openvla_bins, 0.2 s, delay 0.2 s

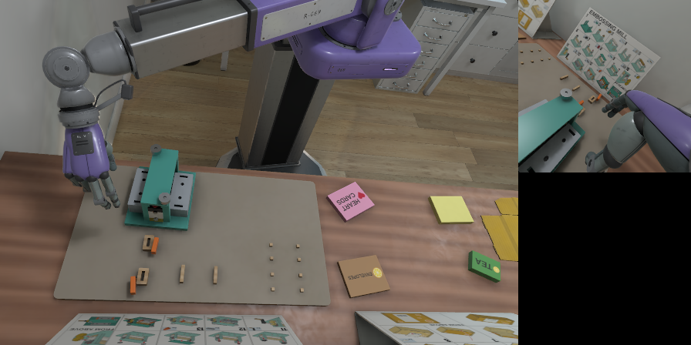R -295 23 698, -4 55 84, 19 83 -53, 73, tips 15 4 122, 24 91 122, 6 92 123, -8 32 78, -18 32 71. Base. Camera 766, 18 -57 -81

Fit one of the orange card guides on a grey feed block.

135 139 130 131 103 109 126 128 130 128 128 122 128 128 122 128 128 128 128 128 128 128 128 128 128
